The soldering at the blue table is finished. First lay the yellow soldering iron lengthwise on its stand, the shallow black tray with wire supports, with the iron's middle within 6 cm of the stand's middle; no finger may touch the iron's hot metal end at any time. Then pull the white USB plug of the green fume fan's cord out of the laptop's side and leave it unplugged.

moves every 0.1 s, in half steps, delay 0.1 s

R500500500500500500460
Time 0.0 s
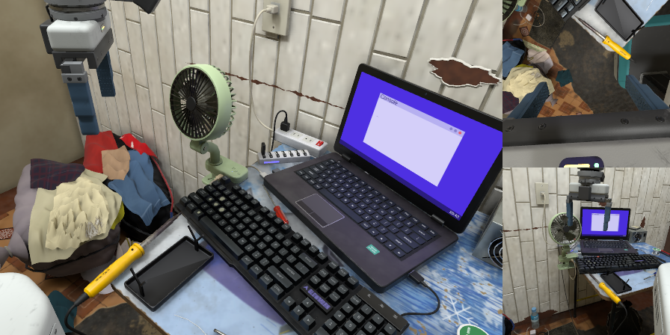C535 R449559368501600499513499401110e440442297

R502512494500494500460
R503530485500482500460
R504548476500472500460
R504558472500466500460
R507564468500462500460
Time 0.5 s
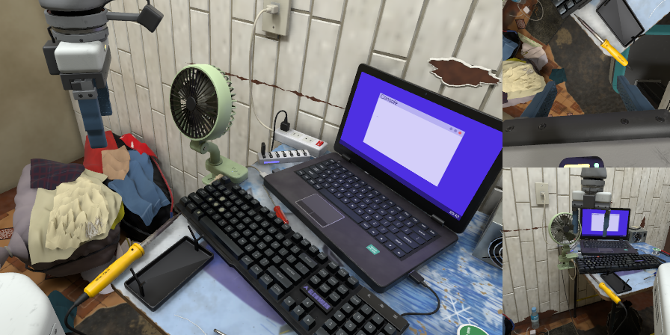C535 R450566365501600499527499404081e440443298

R507566468500460500460
R507566468500460500465
R505566467500462500500
R506564466502462501500
R507564464500462500500
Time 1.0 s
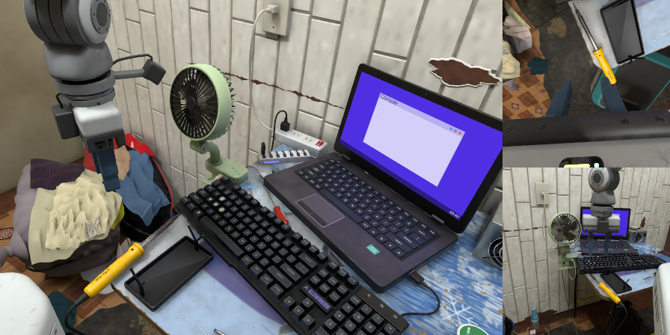C535 R451583357500600499558499419036e442447305

R508562462501460498500
R507562461501460498500
R507554464500466500500
R507544468500472500500
R506526477500480500500
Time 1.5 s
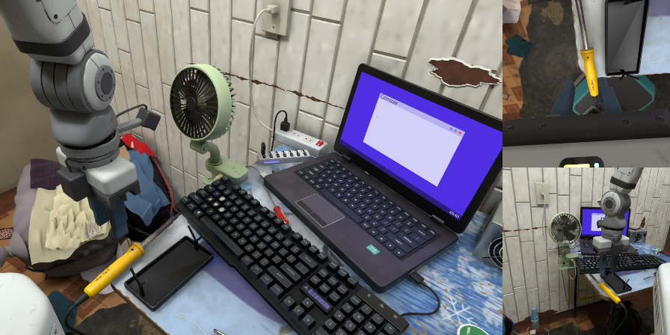C535 R453598348500600500582500442033e445452313

R501512488
R499502497
hold
hold
R500512500
R500530500
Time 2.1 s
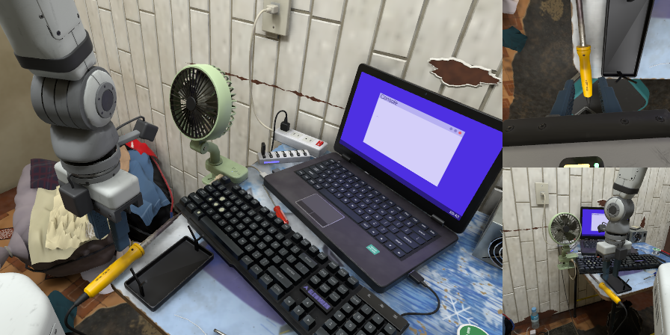C535 R453600345500600500585500448033e446454315

R498552499
R498566499
R498564499
R500550500
R500530500
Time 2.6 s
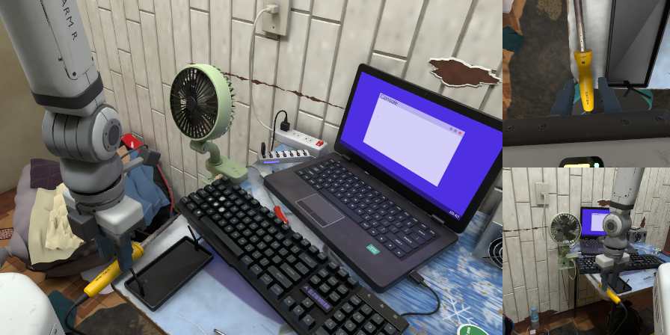C535 R453613345500600500585500447033e448464326

R500514500
R500504500
hold
R500500500500500500467
hold
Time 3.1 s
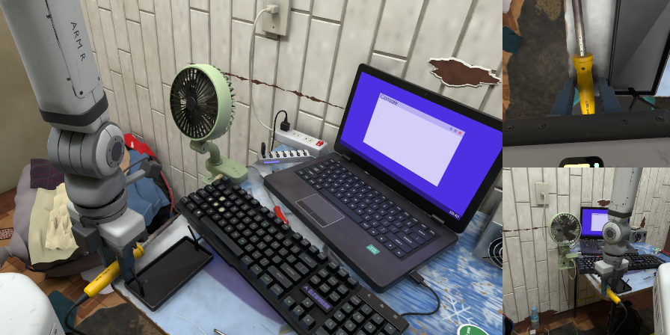C535 R453617345500600500585500447033e449467329

hold
R500500500
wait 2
R500484500
R500464500
R500438500499502502500
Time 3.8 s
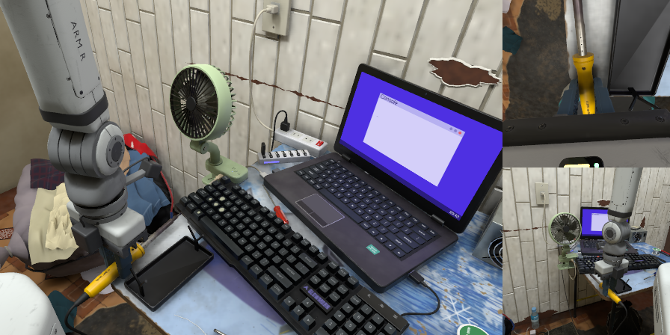C535 R453617345500600500585500447020e449466328

R504424498
R523424494494506506500
R546440485488510507500
R566468484487510508500
R572492483489508505500
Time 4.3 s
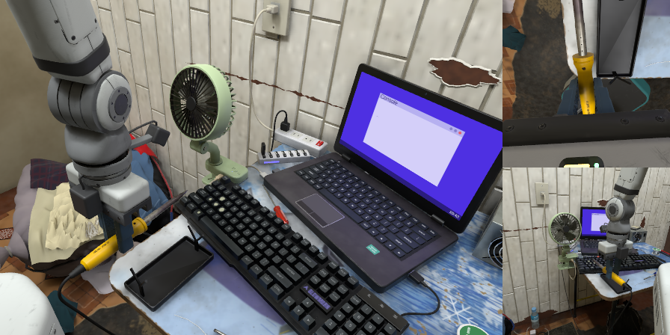C535 R457600344497600496583501444020e450454315

R559504484492506504500
R541504489495506504500
R521502494
hold
hold
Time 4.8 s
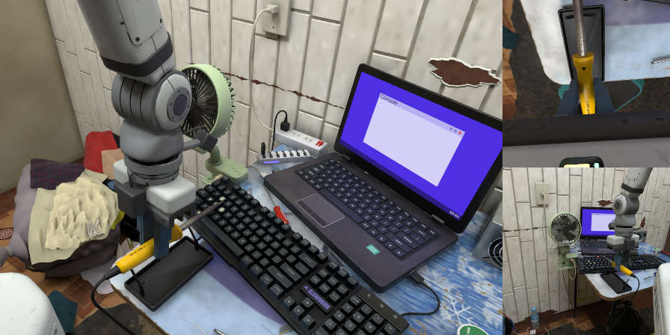C535 R470599340492599490579501439020e460455313

hold
R500498500
hold
hold
hold
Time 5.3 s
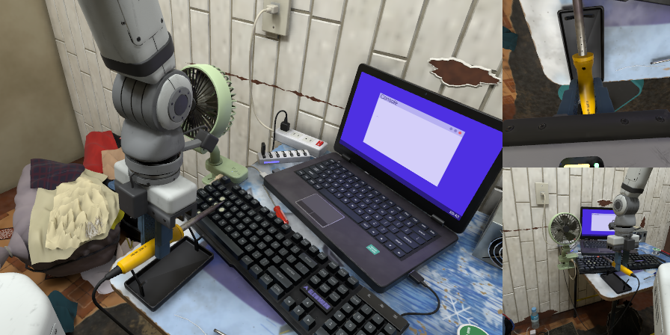C535 R470599341492599491580501439020e460455313

hold
hold
hold
hold
hold
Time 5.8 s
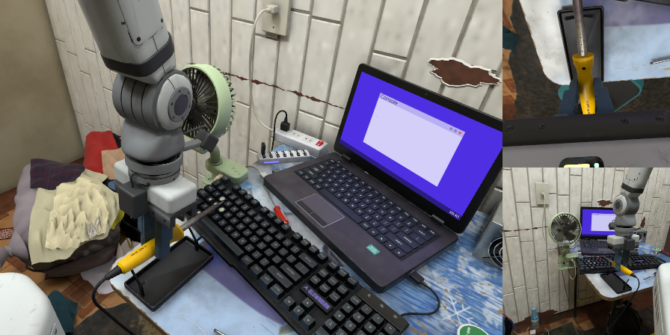C535 R470599341492599491580501439020e460455313

hold
hold
hold
hold
hold
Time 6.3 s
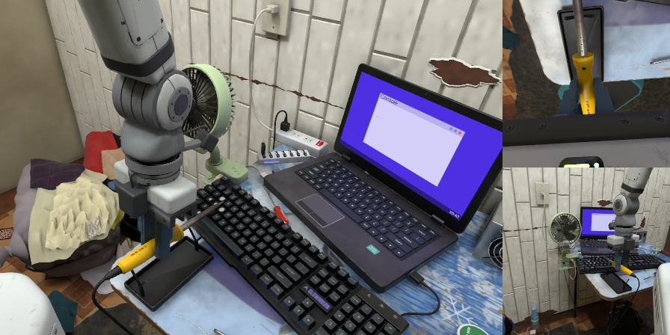C535 R470599341492599491580501439020e460455313

hold
hold
hold
hold
hold
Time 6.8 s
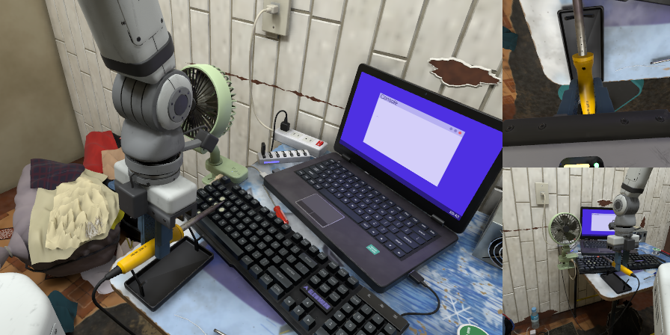C535 R470599341492599491580501439020e460455313

hold
hold
hold
hold
hold
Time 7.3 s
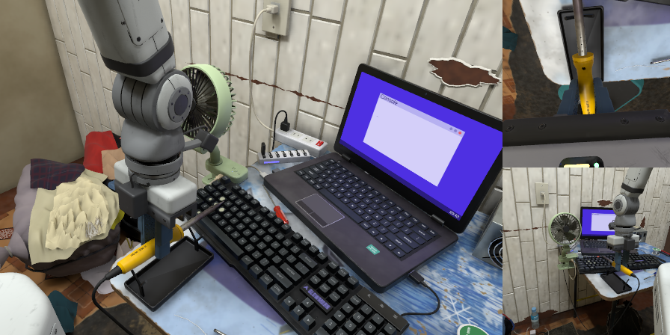C535 R470599341492599491580501439020e460455313

hold
hold
hold
hold
hold
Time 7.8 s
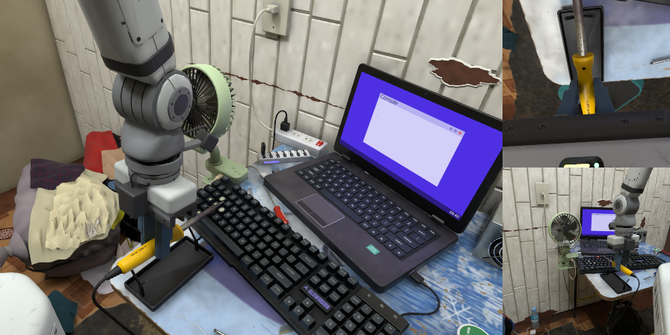C535 R470599341492599491580501439020e460455313

hold
hold
R498512499
R498526499
R498534499498500499500
R499532497
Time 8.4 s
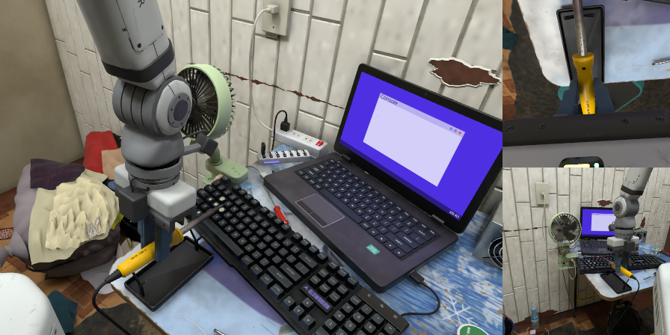C535 R470602340492599490580501439020e460457315

R499528497
R501522498
R500514500
R500508500500500500515
hold
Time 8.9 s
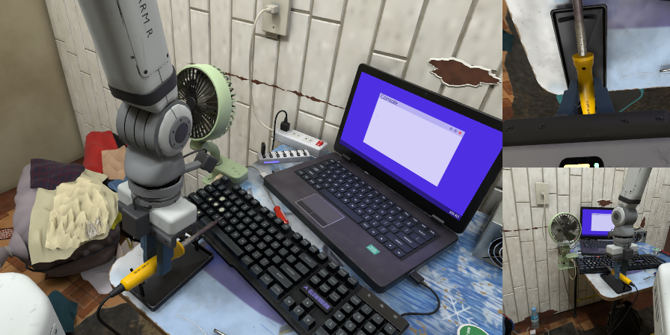C535 R470608340493599490580500439020e462462320

hold
hold
hold
hold
R500478500
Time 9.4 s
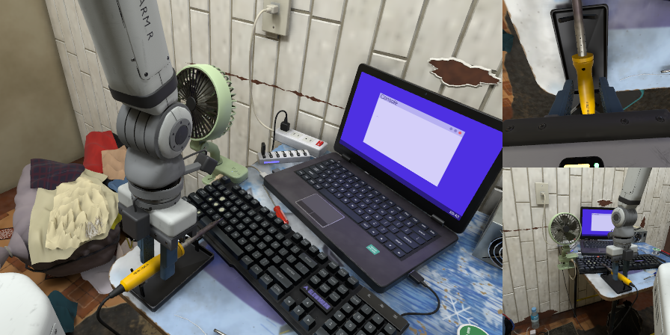C535 R470609340493599490580500439035e462462320

R502454504502498501500
R512436518507488500500
R524434536513478499488
R538452554516470498500
R548474566516466498500
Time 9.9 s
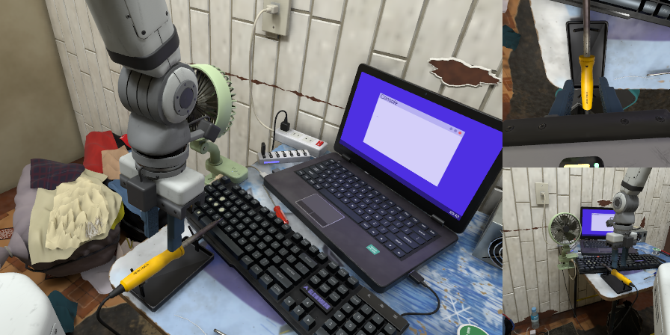C535 R473596345494600495585503448035e460455312

R554492574517464499500
R554498577517464499500
R554500574517464499500
R555500576518466498500
R554498574520466499500
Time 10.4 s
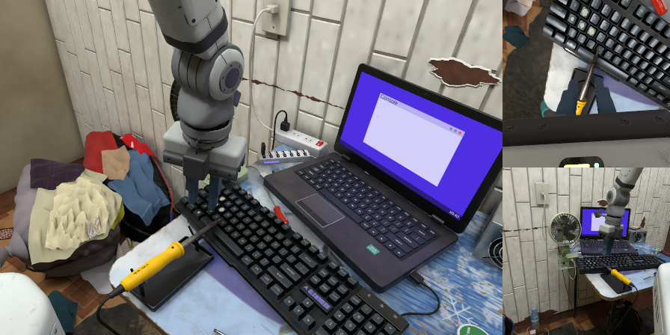C535 R487595364493599508597508478023e465458314

R553498576520464499500
R553500576520464499500
R551504575518464498500
R548508576518466498500
R546512579518466498500
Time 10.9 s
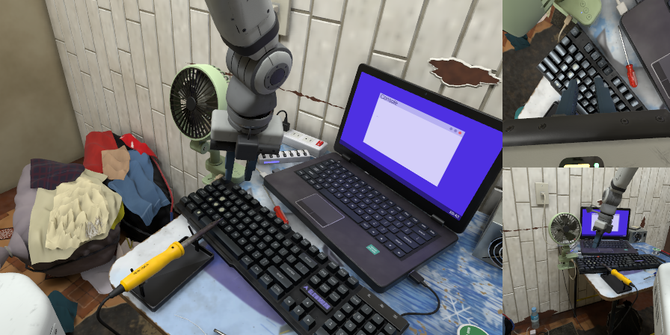C535 R500595383489597521599508511023e473466319

R544516578520464499500
R541520578520464499500
R535524577520466499500
R532528574517466499500
R527526561514472500500
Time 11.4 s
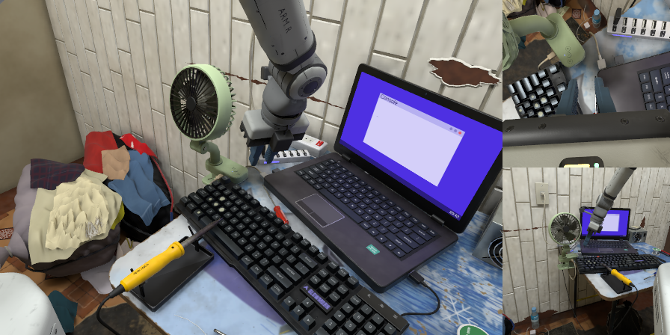C535 R511600402482593532591503541023e482481326

R518522546513480499500
R508512524508490498500
R502504508503496499500
hold
hold
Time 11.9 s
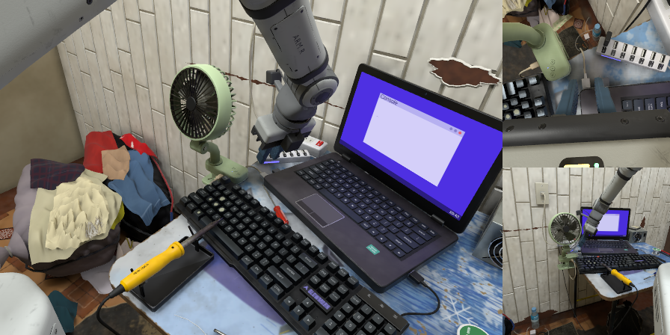C535 R514604410477591536585500553023e486492331

R496514502
R494530506500498500500
R493544507
R495544504500498500500
R497538501
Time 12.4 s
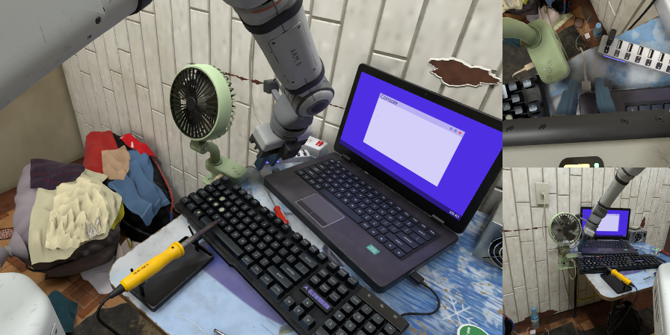C535 R513610411477591535584500554023e486495332

R500528500
R500518500
R500508500
hold
hold
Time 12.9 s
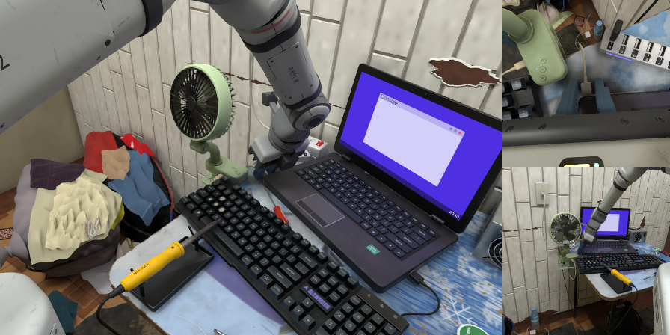C535 R513616412477591535584500554023e487500334

R500500500500500500477
hold
hold
hold
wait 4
R494500508
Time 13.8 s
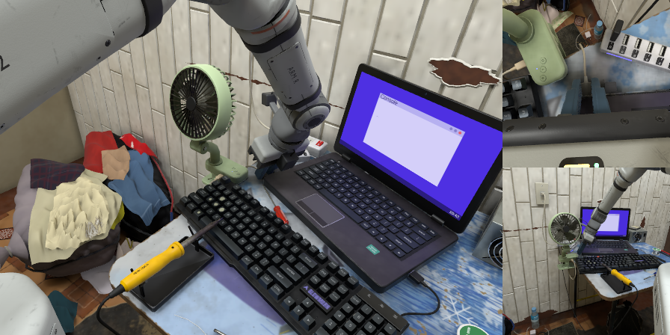C535 R513616412477591535584500554014e487500334

R489500517
R482500527
R484502523
R490504522
R494508520
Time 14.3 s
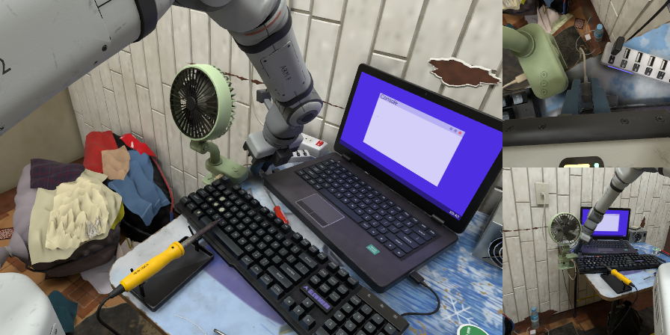C535 R510616416477591535584500554014e485502336

R497508515
hold
R500500500
hold
hold
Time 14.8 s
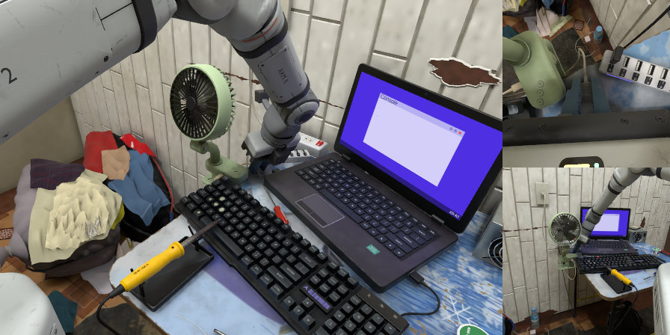C535 R510617418477591535584500554014e485505337

hold
R500498500500500500510
R500498500500500500506
hold
hold
R502490497
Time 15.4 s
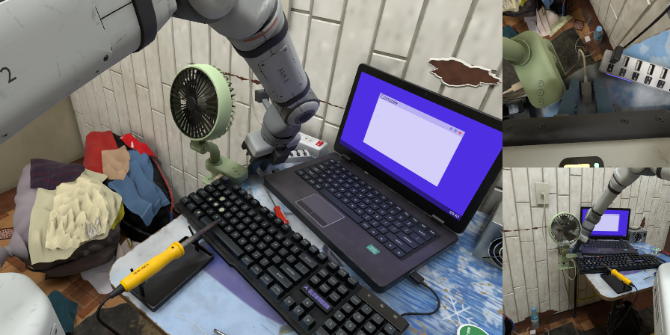C535 R510617418477591535584500554020e485505337

R507474490
R514454478500500500530
R522436467
R530428455
R533430450
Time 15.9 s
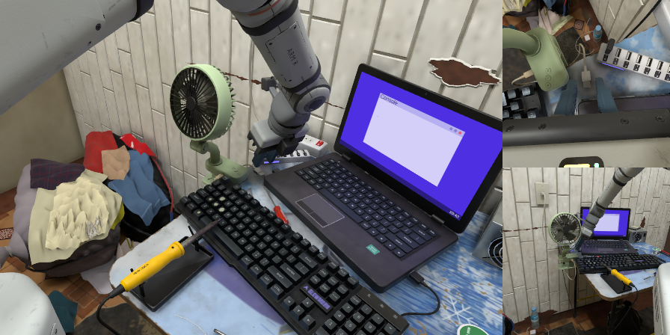C535 R513607413477591535584500554030e486497334

R532444452
R523460462
R513476477
R506490492
hold
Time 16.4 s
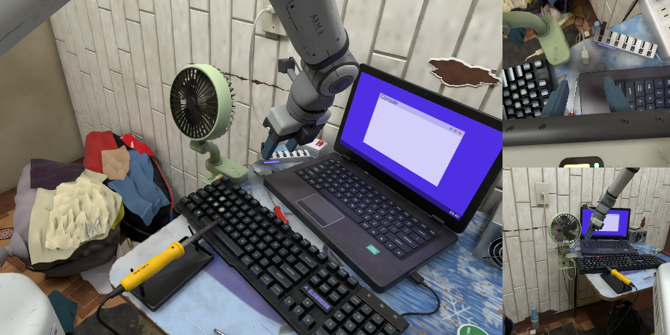C535 R519596404477591535584500554050e488485326

hold
hold
hold
hold
hold
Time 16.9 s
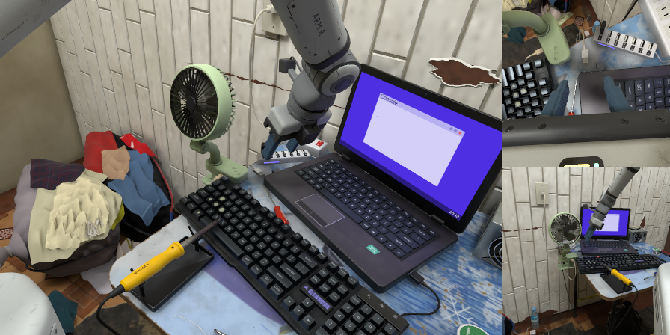C535 R519596404477591535584500554050e488485325

hold
hold
hold
hold
hold
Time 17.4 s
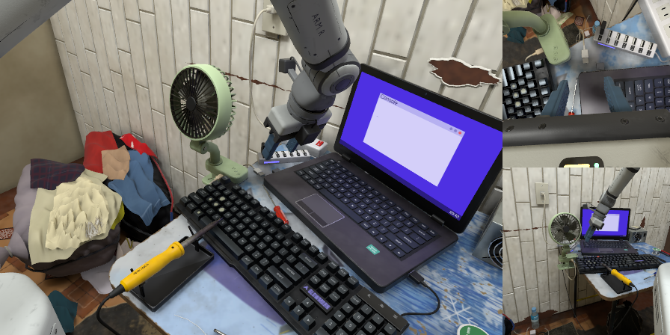C535 R519596404477591535584500554050e488485325

done
